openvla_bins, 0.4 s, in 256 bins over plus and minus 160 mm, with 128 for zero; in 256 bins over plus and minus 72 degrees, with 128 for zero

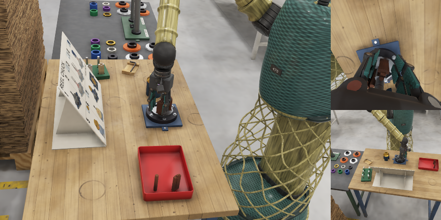R -26 -14 1426, -9 81 58, -94 -27 23, 43. Camera 906, 10 -81 -58

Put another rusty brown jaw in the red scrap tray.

128 129 128 128 128 128 12
